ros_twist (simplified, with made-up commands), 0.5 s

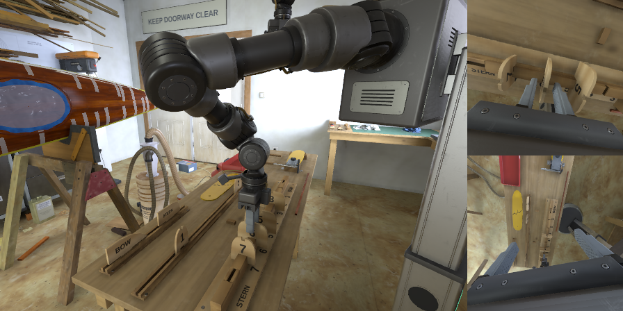R 500 1 601, 0 0 -100, -65 -76 0, 110. L 229 387 90, 0 0 -100, 48 -88 0, 32. Base. Camera -179 776 455, 76 -59 -28, -62 -79 0

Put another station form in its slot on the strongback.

right_twist: {linear: {x: 0.000, y: 0.000, z: 0.000}, angular: {x: 0.00, y: 0.00, z: 0.00}}
right_gripper: {position: 0.110}
left_twist: {linear: {x: 0.078, y: 0.095, z: 0.121}, angular: {x: 0.00, y: 0.01, z: 0.94}}
left_gripper: {position: 0.032}
cmd_vel: {linear: {x: 0.000, y: 0.000}, angular: {z: 0.000}}
